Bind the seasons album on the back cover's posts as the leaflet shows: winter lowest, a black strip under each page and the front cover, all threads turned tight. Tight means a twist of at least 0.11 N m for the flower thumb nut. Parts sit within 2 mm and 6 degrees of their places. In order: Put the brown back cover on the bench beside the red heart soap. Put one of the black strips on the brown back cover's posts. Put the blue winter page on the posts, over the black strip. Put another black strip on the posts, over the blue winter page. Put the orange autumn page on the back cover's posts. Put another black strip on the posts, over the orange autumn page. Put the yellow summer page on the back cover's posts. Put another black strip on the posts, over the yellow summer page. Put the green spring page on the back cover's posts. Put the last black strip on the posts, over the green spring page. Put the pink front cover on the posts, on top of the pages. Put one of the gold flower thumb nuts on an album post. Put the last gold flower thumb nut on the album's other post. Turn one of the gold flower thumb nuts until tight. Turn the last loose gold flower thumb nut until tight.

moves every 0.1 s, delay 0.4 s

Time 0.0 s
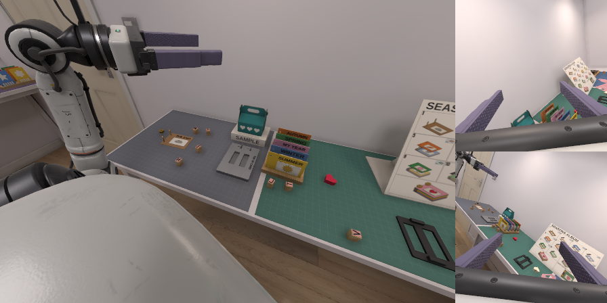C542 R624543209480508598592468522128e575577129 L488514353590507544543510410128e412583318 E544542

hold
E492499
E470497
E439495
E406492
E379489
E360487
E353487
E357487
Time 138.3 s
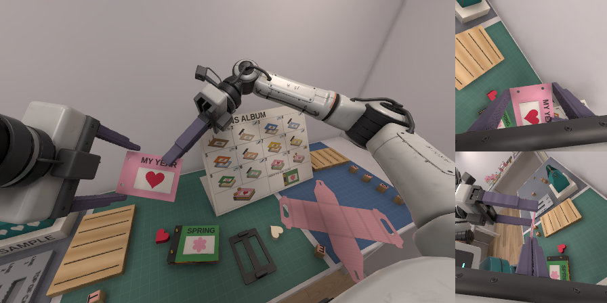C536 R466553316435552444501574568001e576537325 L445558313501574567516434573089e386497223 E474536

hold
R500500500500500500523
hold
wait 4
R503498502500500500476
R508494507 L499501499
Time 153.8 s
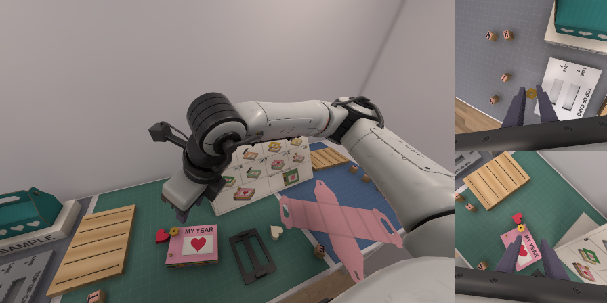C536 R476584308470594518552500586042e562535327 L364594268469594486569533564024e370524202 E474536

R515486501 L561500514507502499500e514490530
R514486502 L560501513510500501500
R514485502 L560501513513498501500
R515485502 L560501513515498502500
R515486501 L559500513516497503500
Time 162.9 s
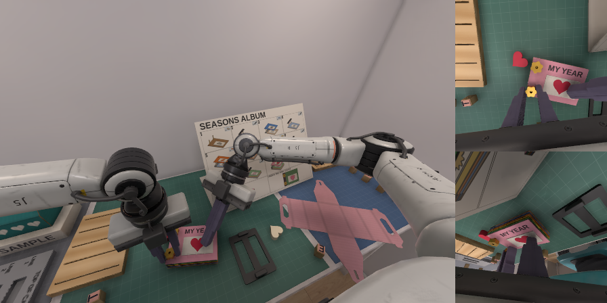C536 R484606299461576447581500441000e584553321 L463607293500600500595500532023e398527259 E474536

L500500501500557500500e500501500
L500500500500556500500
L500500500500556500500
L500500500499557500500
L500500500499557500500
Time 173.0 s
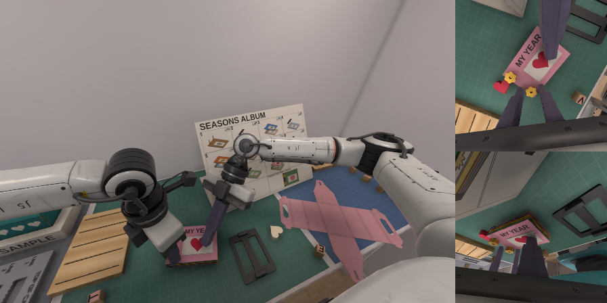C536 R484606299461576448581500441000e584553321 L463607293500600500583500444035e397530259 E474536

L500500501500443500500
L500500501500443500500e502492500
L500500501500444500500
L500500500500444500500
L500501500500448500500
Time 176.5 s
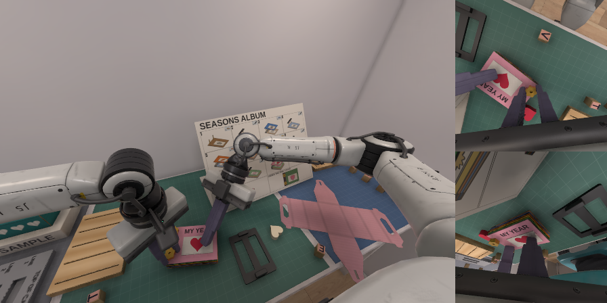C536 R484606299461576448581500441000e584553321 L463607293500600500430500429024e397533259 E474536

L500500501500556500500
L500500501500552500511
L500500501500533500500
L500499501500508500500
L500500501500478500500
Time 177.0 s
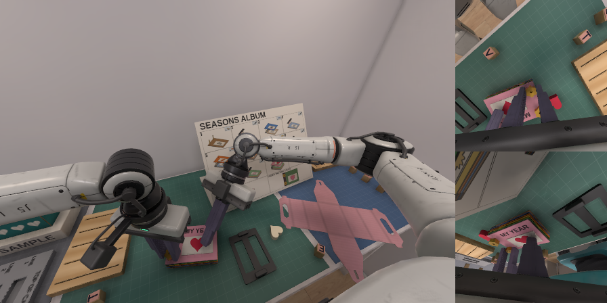C536 R484606299461576448581500441000e584553321 L463607293500600500407500537024e396534259 E474536

L500500501500455500500
L499501500499446500500
L499501500499444500500e501494500
L499501500500444500500
L500500500500444500500
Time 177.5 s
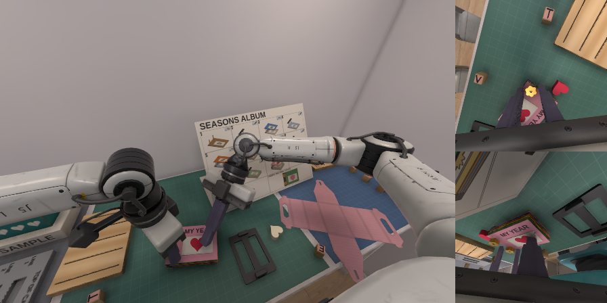C536 R484606299461576448581500441000e584553321 L464607293500600500414500550035e397535259 E474536

L500501500500443500500
L500501501500443500500
L500501501500444500500
L500500500500444500500
L499500500500444500500
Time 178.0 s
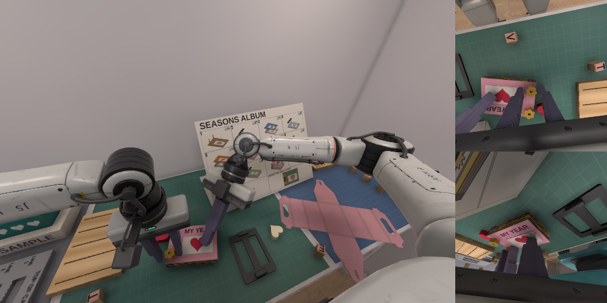C536 R484605299461576448581500441000e584553321 L463606293500600500409500459035e397533259 E474536

L499500501500444500500
L500501501500444500500e499494499
L500501501500444500500
L500500501500444500500
L500500500500443500500
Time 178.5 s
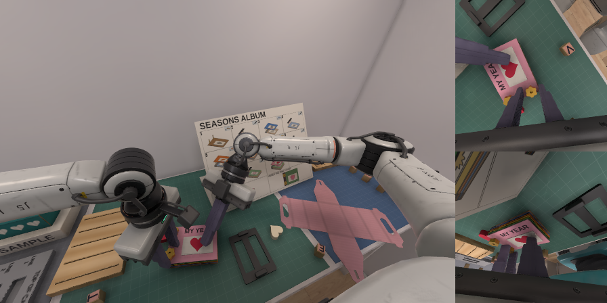C536 R484605299461576448581500441000e584553321 L463607293500600500502500400035e397532259 E474536

L500500500500443500500
L500501500500444500500
L500501501500444500500
L500500501500444500500e500493499
L499500501500444500500
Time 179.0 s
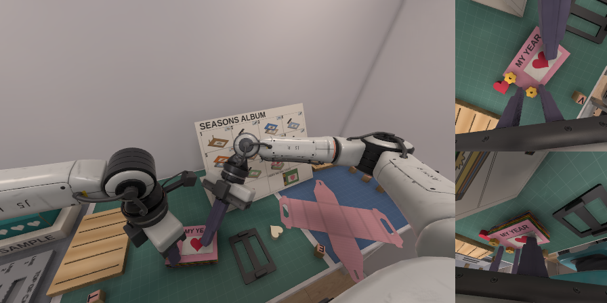C536 R484606299461576448581500441000e584553321 L463607293500600500583500444035e397530259 E474536

L499500500500444500500
L500500500500444500500
L500501501500444500500
L500501501500444500500
L500501500500447501500e502492500
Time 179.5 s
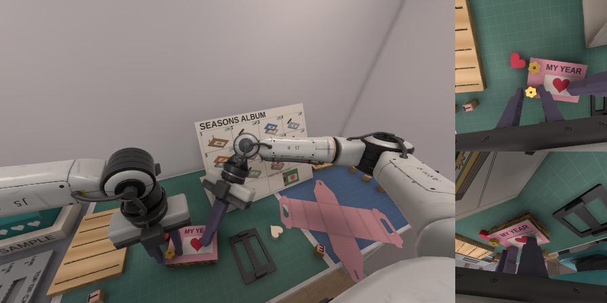C536 R484606299461576448581500441000e584553321 L463607293500600500589500545035e398527259 E474536

L500500500500467500500
L500500501500489500500
hold
L499501501499500500500
hold
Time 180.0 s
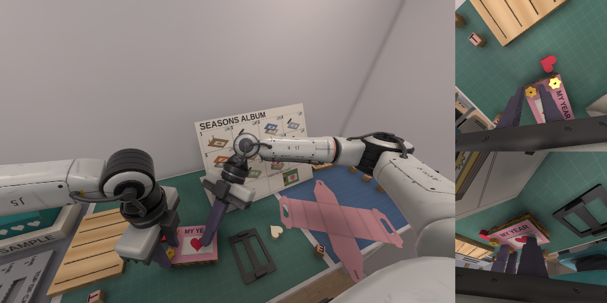C536 R484606299461576448581500441000e584553321 L463607293500600500507500600035e398525258 E474536

L500500500
L500500500500500500482
L500501501
L500501501500504500500
L500501501500524500500
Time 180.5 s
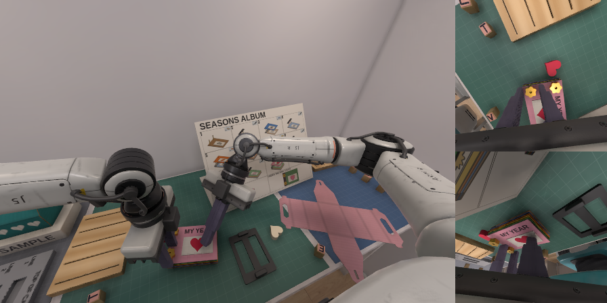C536 R484606299461576448581500441000e584553321 L463607293500600500496500600035e398524258 E474536

L500501501500545500500
L500500501500554500500
L500500501500556500500
L500500501500556499500
L500500501500556499500e500502500
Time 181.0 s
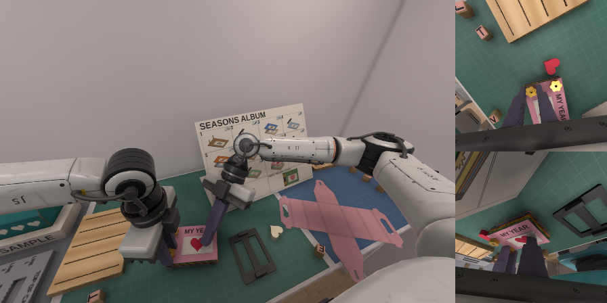C536 R484606299461576448581500441000e584553321 L463607293500600500521500598023e398526259 E474536

L500500501500556500500
L500500501500556500500
L500500501500556500500
L500500501500557500500
L500500501500557500500
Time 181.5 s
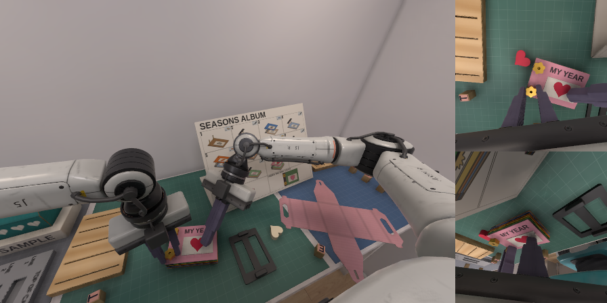C536 R484606299461576448581500441000e584553321 L463607293500600500592500540023e398528259 E474536

L500500501500556500500
L500500501500556500500
L500500501499556500500e501501501
L500500501499556500500
L500500501500556500500
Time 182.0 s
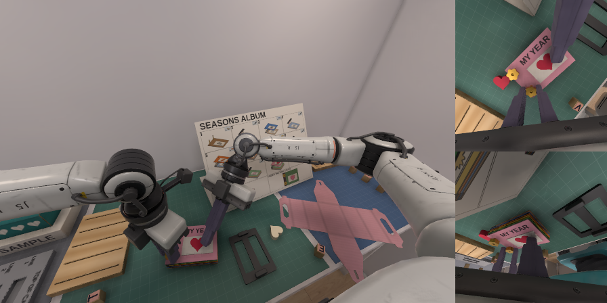C536 R484606299461576448581500441000e584553321 L463607293500600500580500439023e397530259 E474536

L500500501500556499500
L500501501500556499500
L500500501500556500500
L500500501500556500500e500500500
L500500501500557500500
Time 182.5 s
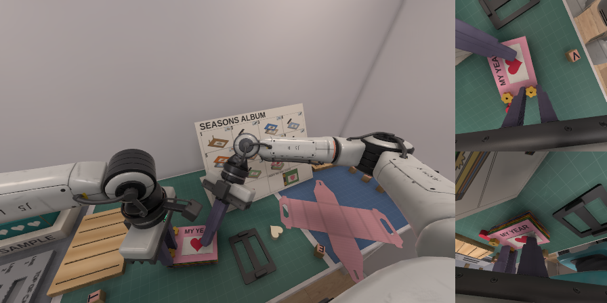C536 R484606299461576448581500441000e584553321 L463607293500600500476500403023e397533259 E474536

L500501501500557500500
L500500501500556500500
L500500501500556500500
L500500501500556500500
L500500501500552500511e500499500
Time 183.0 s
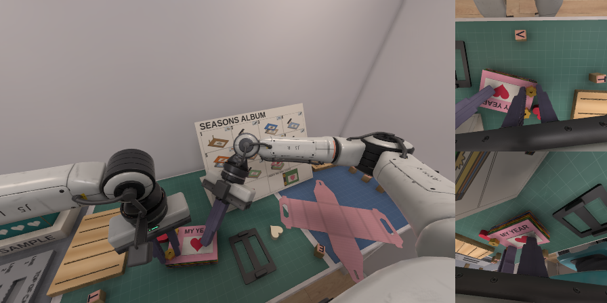C536 R484606299461576448581500441000e584553321 L463607293500600500407500463023e397533259 E474536

L500500501500533500500
L500500501500508500500
L500500501500479500500
L500501500500456500500
L499501500500446500500
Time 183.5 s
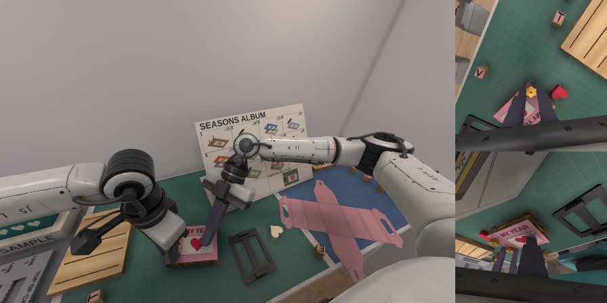C536 R484606299461576448581500441000e584553321 L463607293500600500421500561023e396535259 E474536

L499501500499444500500
L500501500499444500500
L500501500500445500500e501494500
L500500501500445500500
L500500501500445500500
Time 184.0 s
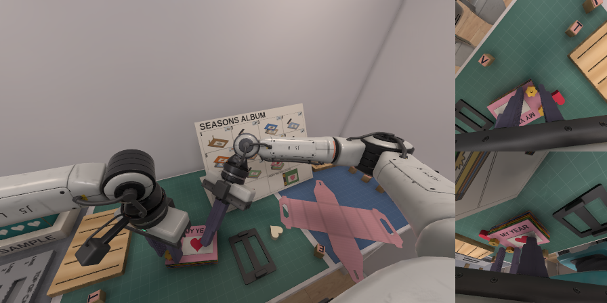C536 R484606299461576448581500441000e584553321 L463607293500600501402500522034e397535259 E474536

L499501500500445500500
L499501500500444500500
L500500501500444500500
L500500501500445500500
L500500501500445500500
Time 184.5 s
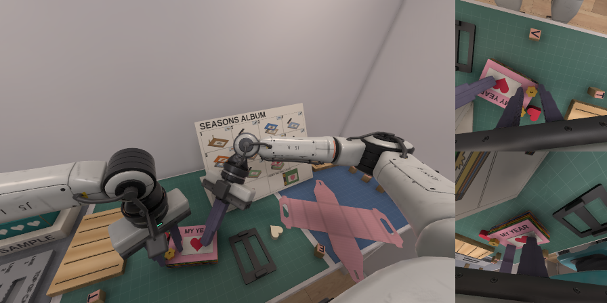C536 R484606299461576448581500441000e584553321 L464607293500600500432500426034e397532259 E474536

L499500501500444500500e501494500
L500500501500444500500
L500501500501445500500
L500501500500445500500
L499500501500445500500
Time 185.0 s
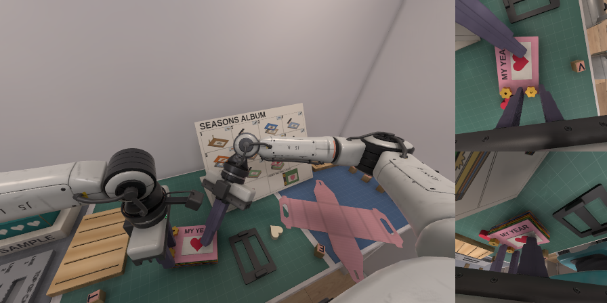C536 R484606299461576448581500441000e584553321 L463607293500600500530500405034e397532259 E474536

L500500501500445500500
L500501500500444500500e502493500
L500501500500444500500
L500500501500445500500
L500500501500445500500
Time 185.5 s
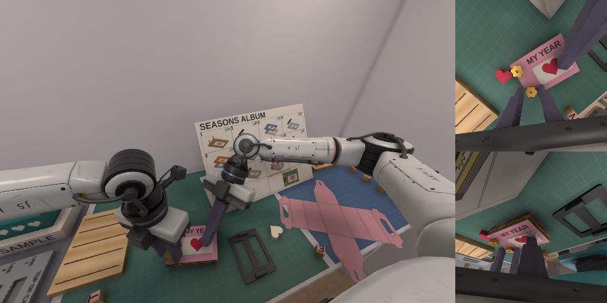C536 R484606299461576448581500441000e584553321 L463607293500600500598500478034e397530259 E474536

L500500501500448500500
L500501500500468500500
L499501500500489500500
hold
hold
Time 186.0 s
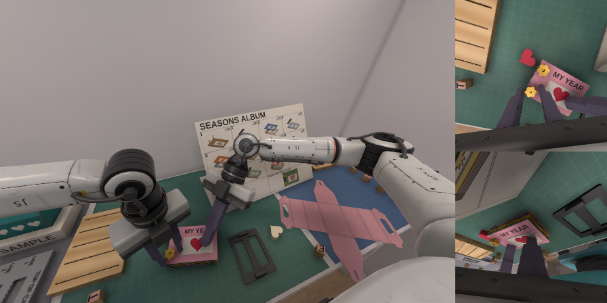C536 R484606299461576448581500441000e584553321 L464607293500600500568500573034e398527259 E474536

hold
hold
hold
L500501501
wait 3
L500500500500500500483
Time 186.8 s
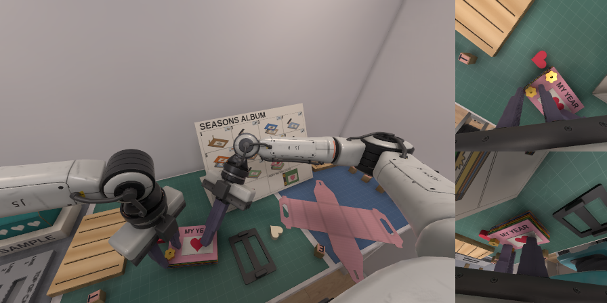C536 R484606299461576448581500441000e584553321 L463607293500600500544500590034e398526258 E474536

hold
hold
L499501501
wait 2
L499501501500500500493
L499501501500500500504
hold
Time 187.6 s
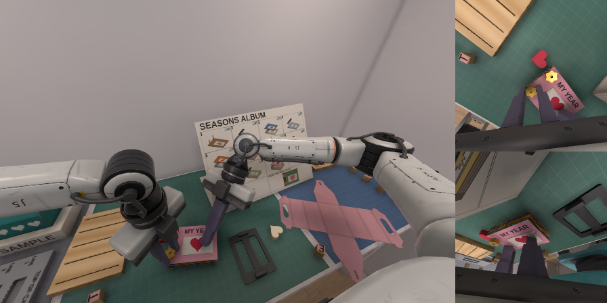C536 R484606299461576448581500441000e584553321 L463607293500600500544500590024e398526259 E474536

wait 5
L499501502500522500500
L499501502500544500500
L499501502500552500500
L500501502500553500500
L500501502500554500500
L500501502500554500500e501501501
L500501502500554500500
L500501502500554500500
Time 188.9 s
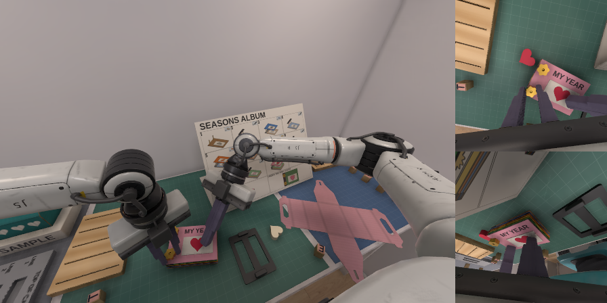C536 R484606299461576448581500441000e584553321 L463607293500600500583500556024e397528259 E474536

L500501502500553500500
L500501502500553500500
L500501502500554499500
L500501502500554499500
L500501501500554499500
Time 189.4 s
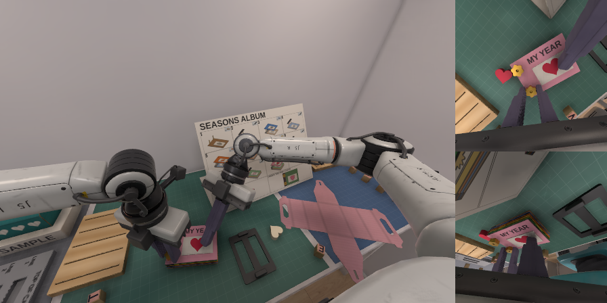C536 R484606299461576448581500441000e584553321 L463607293500600500592500460024e397530259 E474536

L500501501500551500500e500500500
L500501501500539500500
L500501501500527500500
L500501501500522500500
L500501501500520500500
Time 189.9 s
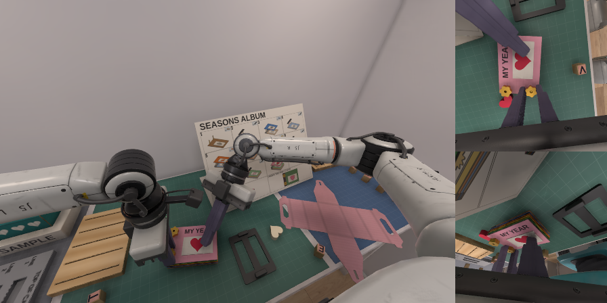C536 R484606299461576448581500441000e584553321 L463607293500600500516500401024e397532259 E474536

L500501501500520500500
L500501501500520500500
L500501501500520499500
L500501501500520499500
L500500501500521500500
